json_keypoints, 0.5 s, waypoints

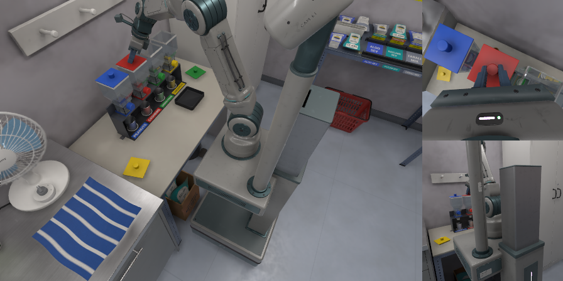R 625 -60 338, 43 25 -87, 50 -87 0, 24. Base. Camera -95 573 940, 27 -53 -80, -89 -46 0
{"arm": {"points": [573.3, -90.0, 442.0, 614.2, -41.3, 337.9, 636.3, -79.3, 338.1]}, "base": [0.0, 0.0, 0.000]}

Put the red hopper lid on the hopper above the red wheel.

{"arm": {"points": [572.9, -89.6, 441.4, 609.9, -34.2, 337.2, 639.7, -86.2, 337.4]}, "base": [0.3, 0.0, -0.001]}
